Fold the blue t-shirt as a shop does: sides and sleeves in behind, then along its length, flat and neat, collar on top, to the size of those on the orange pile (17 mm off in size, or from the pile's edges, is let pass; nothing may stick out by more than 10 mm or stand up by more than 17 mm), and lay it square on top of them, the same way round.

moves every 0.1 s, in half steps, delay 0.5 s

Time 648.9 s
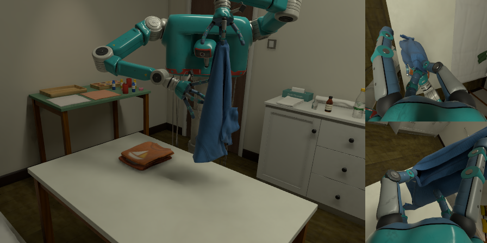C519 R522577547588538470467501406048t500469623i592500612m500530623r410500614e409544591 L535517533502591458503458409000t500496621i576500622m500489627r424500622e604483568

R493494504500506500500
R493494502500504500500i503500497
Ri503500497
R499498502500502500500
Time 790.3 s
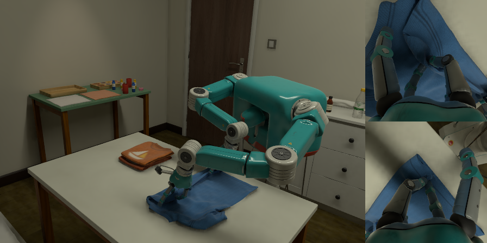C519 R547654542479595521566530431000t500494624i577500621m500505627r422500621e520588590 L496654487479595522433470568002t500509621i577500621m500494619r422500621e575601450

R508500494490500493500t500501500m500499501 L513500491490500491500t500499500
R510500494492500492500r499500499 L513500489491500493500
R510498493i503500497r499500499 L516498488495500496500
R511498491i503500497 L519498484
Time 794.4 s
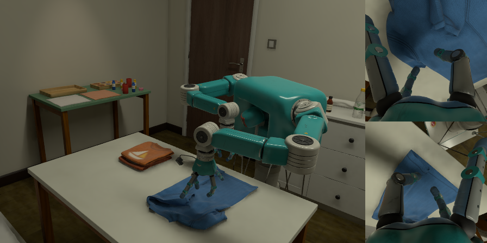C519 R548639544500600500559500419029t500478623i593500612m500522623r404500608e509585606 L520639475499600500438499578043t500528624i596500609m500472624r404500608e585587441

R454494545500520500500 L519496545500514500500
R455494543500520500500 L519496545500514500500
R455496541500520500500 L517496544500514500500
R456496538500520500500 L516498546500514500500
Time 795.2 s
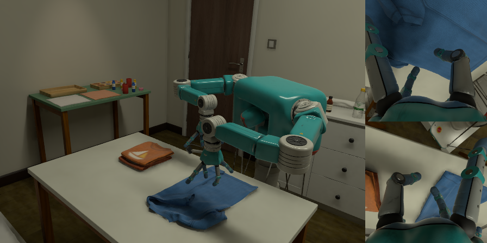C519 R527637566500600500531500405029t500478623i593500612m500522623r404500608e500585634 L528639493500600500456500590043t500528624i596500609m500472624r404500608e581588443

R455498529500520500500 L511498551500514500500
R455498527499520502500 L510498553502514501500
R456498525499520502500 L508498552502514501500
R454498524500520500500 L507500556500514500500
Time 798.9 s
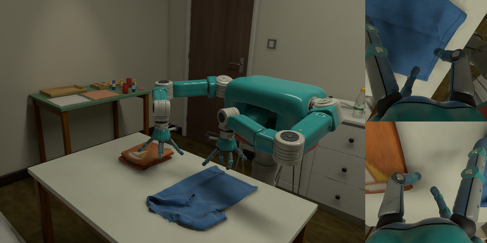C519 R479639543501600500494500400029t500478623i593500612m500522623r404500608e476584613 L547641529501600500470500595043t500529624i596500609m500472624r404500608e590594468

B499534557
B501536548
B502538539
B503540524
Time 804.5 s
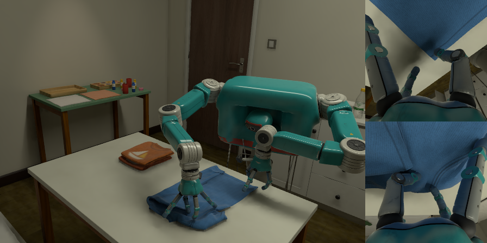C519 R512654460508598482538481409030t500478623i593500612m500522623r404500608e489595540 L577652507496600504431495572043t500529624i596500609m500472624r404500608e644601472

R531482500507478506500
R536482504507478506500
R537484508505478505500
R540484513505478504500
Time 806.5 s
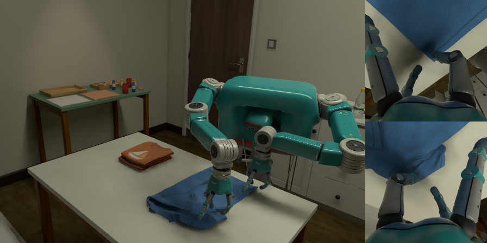C519 R533647457499600501572502431030t500478623i593500612m500522623r404500608e515588527 L577653508496600504431495572029t500522622i596500609m500480622r405500610e644602472

R502510501 L501504504
R502510501499502502500 L499504504499500498500
R502512501501502502500 L499504504
R502512501 L499502504
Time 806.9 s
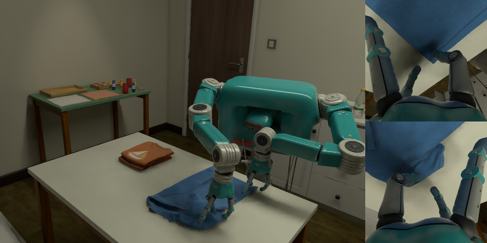C519 R534650456498600502570503429030t500478623i593500612m500522623r404500608e518589526 L577655509496600504431495572035t500524623i594500611m500476623r405500609e643603473

R502510501 L501502502
R500504500499502502500 L501500502
hold
R501496502500500500500
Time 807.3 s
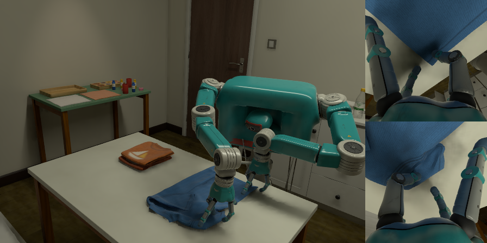C519 R535653456497600503570504428030t500478623i593500612m500522623r404500608e522591525 L577656509497600503431495572035t500524623i594500611m500476623r404500608e642604473

hold
hold
R502498501
R502500501 L499500502
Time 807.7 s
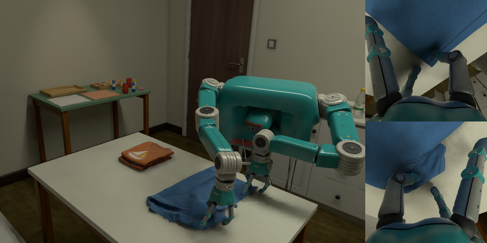C519 R535656456496600504569506428030t500478623i593500612m500522623r404500608e526592525 L577657510497600503431496572035t500524623i594500611m500476623r404500608e642604473

R501502502 L499502502
R499504502 L499504502
R499504502
R501502502 L502502501
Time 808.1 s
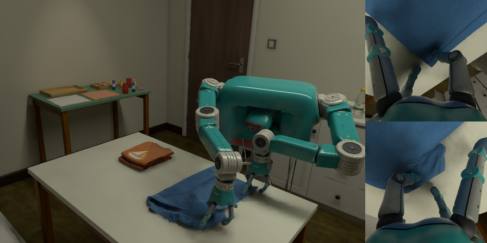C519 R535656456496600504569506428030t500478623i593500612m500522623r404500608e525592525 L577657510497600503431496572035t500524623i594500611m500476623r404500608e642604473

R499502502 L502504501
R499504502 L501504502
R499504502
R500504500
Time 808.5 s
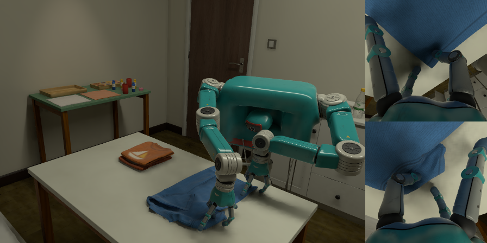C519 R535657456496600504569506428030t500478623i593500612m500522623r404500608e526592525 L577658510497600503431496572035t500524623i594500611m500476623r404500608e642604473

R500504500 Lt500501500
R502504501
hold
Rm500501501
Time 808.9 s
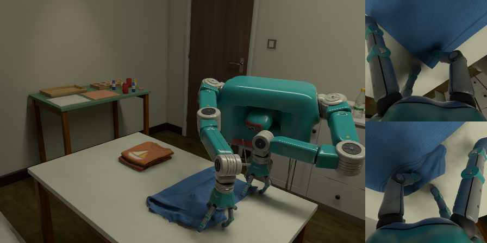C519 R535658456496600504569506428029t500478623i593500612m500522623r404500608e527593525 L577658510497600503431496572034t500524623i594500611m500476623r404500608e642605474

Lm500499501
hold
R499504502m500502501
Rt500500501
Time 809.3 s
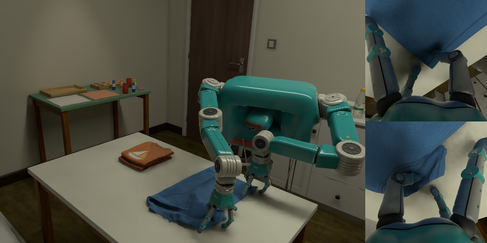C519 R535659456496600504569506428029t500479623i593500612m500521622r404500608e529593525 L577658510497600503431496572035t500524623i594500611m500476623r404500608e642605474

hold
Rt500503501m500497501 Lt500496500i503500497m500503501
Rt500505500m500496500 Lt500495500m500504500
Rt500506500m500495500
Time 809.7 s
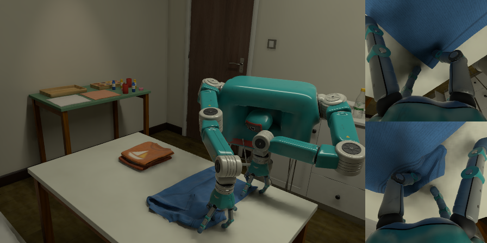C519 R535659456496600504569506428029t500478623i593500612m500521623r404500608e529593525 L577658510497600503431496572035t500524623i594500611m500476623r404500608e642605474

R499504502t500506500m500495500 Lt500495500m500505500
Rt500501500m500495500 Lt500495500i503500497m500505500
R502504501t500499500m500495500
Rm500495500 Lt500495500m500504500
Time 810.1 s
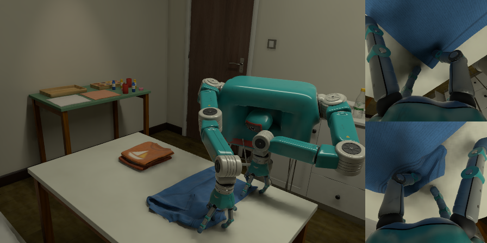C519 R535659456496600504569506428029t500479623i593500612m500521623r404500608e528593525 L577658510497600503431496572035t500524623i594500611m500476623r404500608e642605474

Rm500495500 Lt500496500m500504500
Rm500495500 Lt500496500m500504500
Rm500495500 Lt500496500m500504500
Rm500495500 Lt500496500m500504500
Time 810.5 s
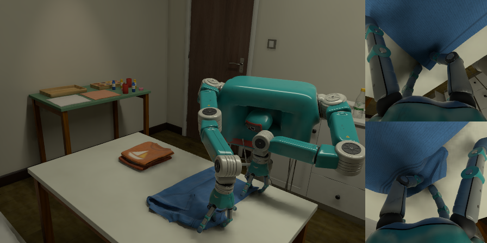C519 R535659456495600504569506428018t500485623i593500612m500516623r404500608e528593525 L577658510497600503431496572025t500518623i593500611m500480623r404500608e642605474

Rm500495500 L502504499t500496500m500504500
Rm500494501 Lt500496500m500505500
Rm500493502 Lt500496500m500505500
Rm500493501 Lt500496500m500505500
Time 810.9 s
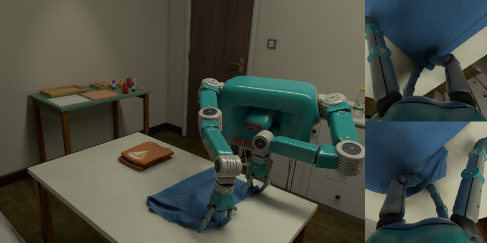C519 R535659456495600504569506428013t500484623i593500612m500510623r404500608e528593525 L577658510497600503431496572014t500512623i593500611m500485623r404500608e642605474

R499506502t500507497i503500498m500490492r502500501 Lt500496501m500505500
Rt500515493i500500499m500480484r504500504 Lt500501500m500506499
Rt500519489i497500502m500475477r505500504 Lm500507499
Ri495500504m500475479r505500504 L502504501m500509501
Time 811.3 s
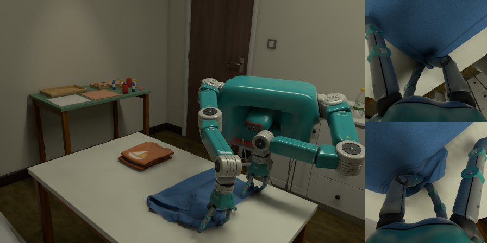C519 R535659456495600504569506428007t500484623i593500612m500505624r404500608e528593525 L577658510497600503431496572006t500508623i593500611m500488623r404500608e642605474

Ri495500504r505500504 Lm500508501
Ri495500504r505500504 Lt500493497i503500497m500509495
Ri494500504r506500504 L499506502t500485492i501500499m500518485r504500504
Ri494500504r506500504 L499504504t500478487i498500501m500526476r505500504
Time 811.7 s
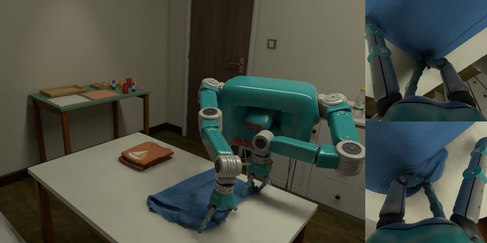C519 R535659456496600504569506428000t500486622i594500611m500499623r406500610e528593525 L577658510497600503431496572001t500505624i593500611m500491624r404500608e642605473

Ri494500503r506500504 Lt500479486i496500503m500528475r505500504
Ri495500503r506500503 Li496500503m500529476r505500504
R500504500i496500502r505500503 Lt500481487i497500502r505500504
Ri496500502 L502504501r505500504
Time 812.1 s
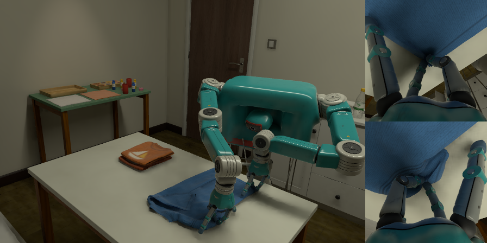C519 R535659456496600504569506428000t500487621i588500615m500499623r411500614e528593525 L577658510497600503431496572000t500509624i593500612m500496626r404500608e642604473

Rr504500502 Lr506500504
Ri497500501r502500501 Li501500499r505500503
Ri497500501 Lm500530477
Rr501500500 Lr504500502
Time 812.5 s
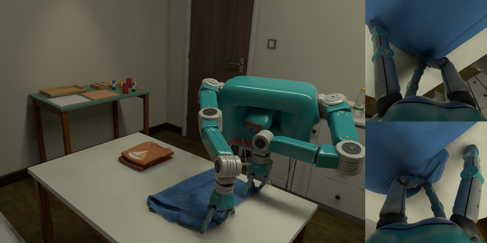C519 R535659456496600504569506428000t500487621i581500619m500499623r418500619e528593525 L577658510497600503431496572000t500505622i587500616m500493624r409500613e642604473

Lr504500502
Rr501500500 Lr505500502
Rr502500501 Lr504500502
Lr504500502
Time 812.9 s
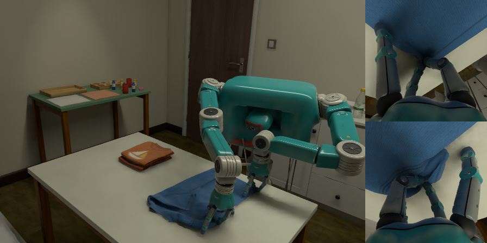C519 R535659456496600504569506428000t500487621i578500621m500499623r422500621e529593525 L577658510497600503431496572000t500503622i582500619m500493624r415500618e642605473

Lr503500502
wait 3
L499504502
Lr499500499
hold
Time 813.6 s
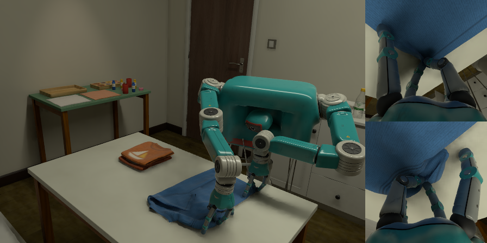C519 R535659456496600504569506428000t500487621i576500622m500499623r425500622e529593525 L577658510497600503431496572000t500503622i581500620m500493624r424500622e642605473

Lr500500499
Lr501500500
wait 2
L499502502
R501500502 L499500502
R501496502499500498500 L499498502
R499492502497500497500 L499496502
R501488502497500497500 L499492502498500499500
R499484502497500495500 L499488502
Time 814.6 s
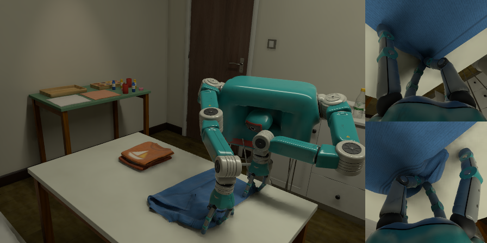C519 R535659456496600504569506428000t500487621i576500622m500499623r425500622e529593525 L577658510497600503431496572000t500503622i581500620m500493624r425500622e642605473

R499480502497500495500 L499488502
R501480502497500497500 L499488504499498498500
R499478504497500497500 L499488504
R499476504497500497500 L497488503498500499500
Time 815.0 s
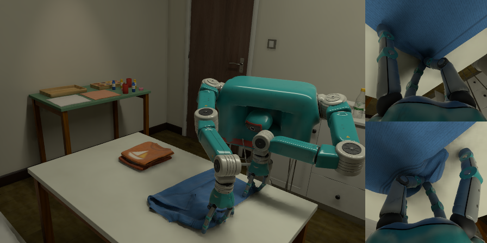C519 R535658456497600503569504428000t500487621i576500622m500499623r425500622e524593526 L577658510497600503431496572000t500503622i581500620m500493624r425500622e642604473

R497476503 L496488505
R497476503499500498500 L498490508
R496476505497500497500 L496490507499500498500
R495476505 L494488507
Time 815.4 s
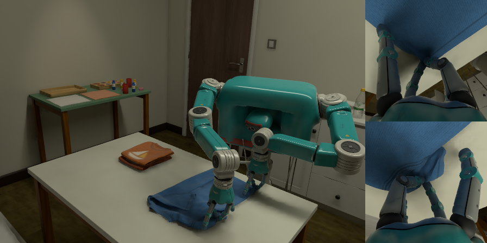C519 R535654456500600500569501428000t500487621i576500622m500499623r425500622e519592526 L577656510499600502430498571000t500503622i581500620m500493624r425500622e641603473

R494478507499500498500 L493490509
R494478507499500498500 L496492507
R493480509499500498500 L493490509
R491480510499500498500 L491490510
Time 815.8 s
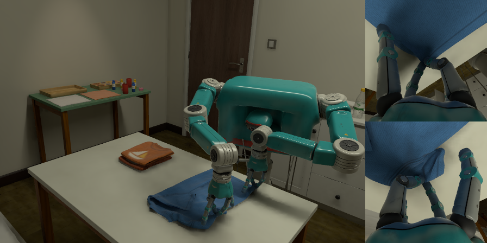C519 R534649457501600498569498428000t500487621i576500622m500499623r425500622e514591527 L576654511499600501430498572000t500503622i581500620m500493624r425500622e639602473

R489482511 L491492510
R489482511499500498500 L493492509
R491484510 L493492509
R491488510 L493494509
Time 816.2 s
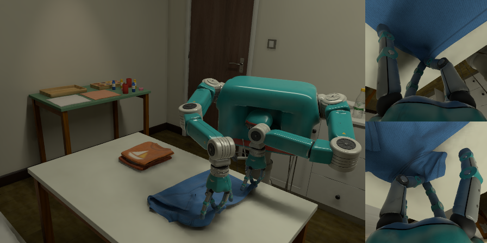C519 R533645458503600497569496428000t500487621i576500622m500499623r425500622e509589528 L574652512500600501430499572000t500503622i581500620m500493624r425500622e637601474

R493490509498500499500 L496496507
R495492505 L496496505
hold
hold
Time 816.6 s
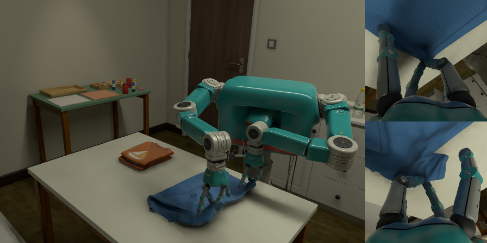C519 R531642459504600496569494428000t500487621i576500622m500499623r425500622e504588530 L573651514500600501430499572000t500503622i581500620m500493624r425500622e634600475

hold
hold
R499496504 L501496502
R496494507 L499496504498500499500
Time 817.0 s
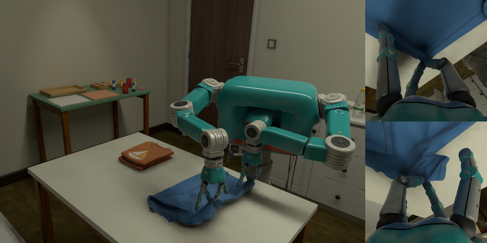C519 R529640461505600495569493428000t500487621i576500622m500499623r425500622e500588532 L571650515500600501430499572000t500503622i581500620m500493624r425500622e632600475

R493492510499500498500 L496496505498502499500
R492490512 L496496507498502499500
R492490514 L495494509497502497500
R489492518498500499500 L495494509
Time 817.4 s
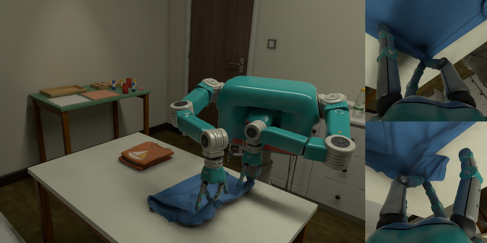C519 R529640461505600495569493428000t500487621i576500622m500499623r425500622e500588532 L571650515500600501430499572000t500503622i581500620m500493624r425500622e632600475

R486492521497502497500 L493494510497502497500
R486492521497502497500e467496520 L493494510
R486494521497500497500 L492496512497500497500
R486496521499500498500 L492496512497500497500
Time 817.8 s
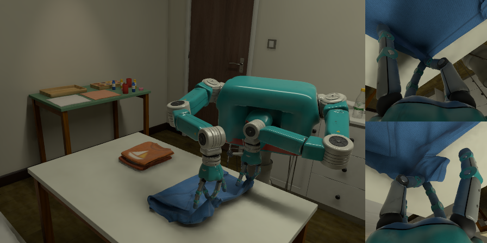C519 R527639463506600494569492428000t500487621i576500622m500499623r425500622e497588533 L571650516501600499431501572000t500503622i581500620m500493624r425500622e631600476

R484498520499500498500 L490498512497502497500
R483500522497500497500 L491498510497502497500
R483502522497500495500 L493498510495500496500
R483504522497500495500 L492498514495500496500
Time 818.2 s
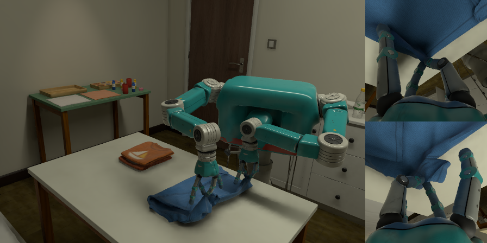C519 R524637466507599492568489428000t500487621i576500622m500499623r425500622e491588537 L569649518503600497432504573000t500503622i581500620m500493624r425500622e627599477

R483504522497500497500 L490498512497500497500
R483506522497500497500 L490498512497500497500
R484506520495500496500 L490500512497500497500
R484508520497500497500 L490500512497500497500e481486509
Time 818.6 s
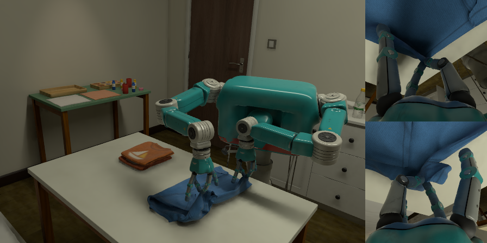C519 R520638471510599490568486428000t500487621i576500622m500499623r425500622e485589542 L567649520505600495432507573000t500503622i581500620m500493624r425500622e623598479

R484508520497500497500 L493500510497500497500e481480507
R486510519497500495500 L493502510496500499500e481482509
R486512519497500495500 L493504510496500499500
R486512519497500497500 L493502510497500497500
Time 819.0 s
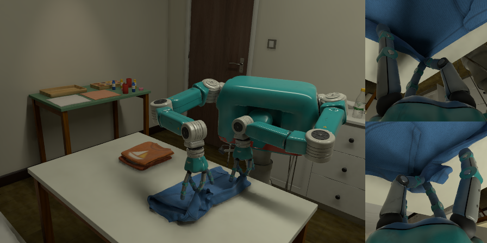C519 R516639475512598487567482428000t500487621i576500622m500499623r425500622e479591547 L565649523508599492433511573000t500503622i581500620m500493624r425500622e618597482

R487512517497500497500 L493502510
R489514516497500497500 L493502510499500498500
R490514514497500497500 L493504509497500497500
R490514514497500497500 L493504509
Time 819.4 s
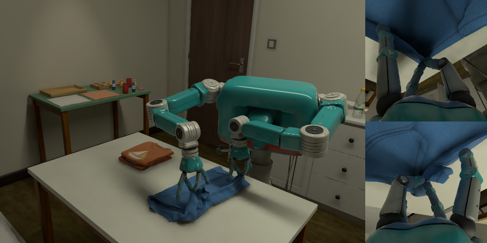C519 R513642479515598484567478429000t500487621i576500622m500499623r425500622e474593553 L563650525510599489433515573000t500503622i581500620m500493624r425500622e614594484

R490512514497500497500 L493504509496500499500
R492514512497498497500 L495504509497500497500
R493512510 L495504509497500497500
R493510510499500498500 L496504507
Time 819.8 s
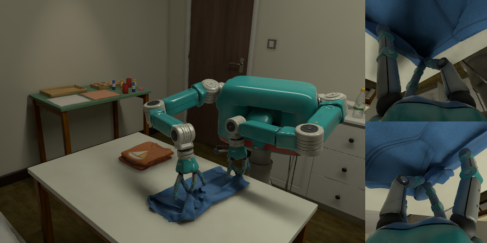C519 R510646482517597482566475429000t500487621i576500622m500500623r425500622e471596558 L562651527512599488433517572000t500503622i581500620m500493624r425500622e611594486

R496508507 L496504505498500499500
R496508505498500499500 L496504505
R496506505498500499500 L499502504498500499500
R499502504498500499500 L499500504
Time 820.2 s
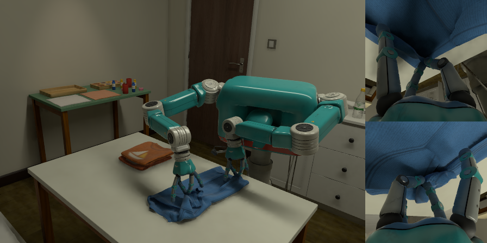C519 R508649485520596479566471430000t500487621i576500622m500500623r425500622e468598562 L560653528514598485434520572000t500503622i581500620m500493624r425500622e608594489

hold
R499498502
hold
hold
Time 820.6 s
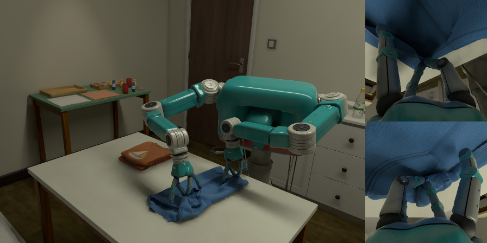C519 R507652486521595478565470430000t500487621i576500622m500500623r425500622e468599565 L559654529514598484434522572000t500503622i581500620m500493624r425500622e607594490

hold
hold
hold
R501498502503500503500t500515491m500475480r499500499 L501498502504500501500t500484489i502500498m500529478r499500500
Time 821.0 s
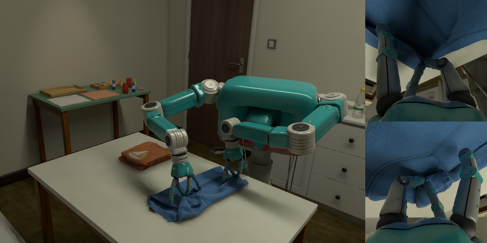C519 R506652486521595478565470431000t500487621i576500622m500500623r425500622e467600566 L559654529515598484434522572000t500503622i581500620m500493624r425500622e606595491

R499500502507502506500t500510495i506500497m500486488r493500497 L499500502507500504500t500491494i506500496m500519486r493500497
R498500501508502508500t500500499i514500492m500506497r487500493 L499500504509500507500t500505499i512500491m500502495r486500492
R497500503510500509500t500494502i520500487m500519500r486500492 L497500503508500508500t500513501i511500492m500490499r481500488
R496500507510500509500t500491503i515500490m500520500r488500492 L496500505508500508500t500515502m500489499r485500489
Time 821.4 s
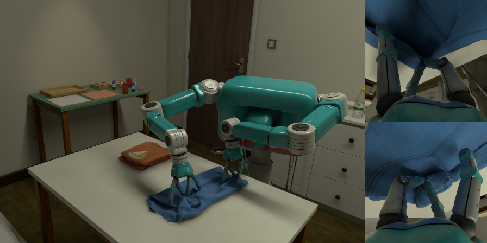C519 R506652486521595478565470431000t500487621i576500622m500500623r425500622e467600566 L559654529515598484434522572000t500503622i581500620m500493624r425500622e606595491

R496500507508500508500i509500493r491500493 L496500507508500508500t500513502i505500496m500488501
R496500507508500508500t500497501i504500497m500508501r493500494 L494500507508500508500t500505501m500494501r497500497
R494502507510500509500 L494500507508500508500t500501500i504500497r498500498
R495500505510500509500 L495500509508500508500t500498500r498500498
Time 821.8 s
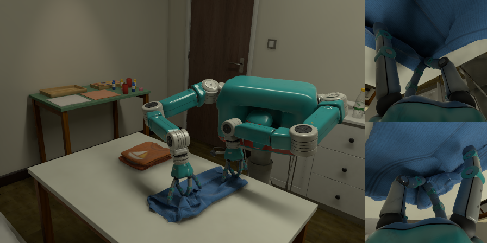C519 R506653486516597483566476429001t500488620i583500618m500502622r417500618e468599564 L559655530511599489433516573000t500505621i586500617m500492623r416500618e608596489

R496500505508500508500r498500498 L498500508509500507500
R496500505 L496500507t500499500i503500497
R496498505502500501500 L493498509i503500497r498500498
R494496507r498500498 L493498510i503500497r498500498
